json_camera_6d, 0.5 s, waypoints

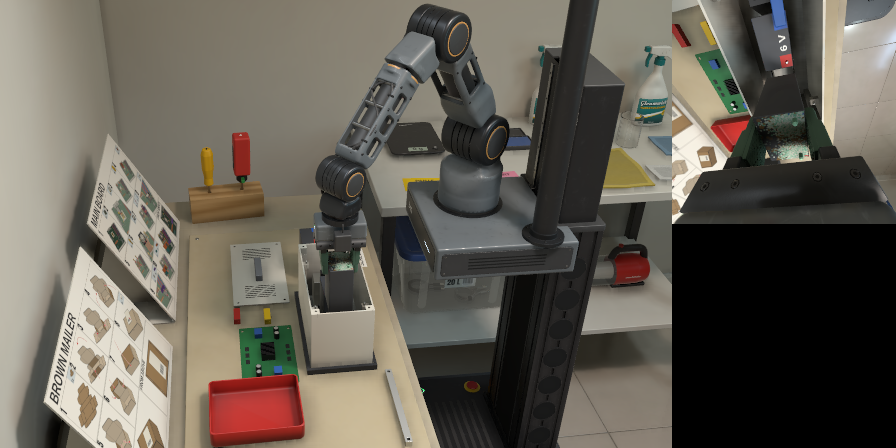R 6 77 1595, -2 85 52, 99 -6 12, 47. Base. Camera 1920, 2 -85 -52
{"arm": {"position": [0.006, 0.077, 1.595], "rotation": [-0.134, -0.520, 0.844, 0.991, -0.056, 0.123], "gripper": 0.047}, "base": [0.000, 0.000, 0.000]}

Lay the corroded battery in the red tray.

{"arm": {"position": [-0.027, 0.059, 1.520], "rotation": [-0.133, -0.517, 0.845, 0.991, -0.056, 0.122], "gripper": 0.037}, "base": [0.000, 0.000, 0.000]}
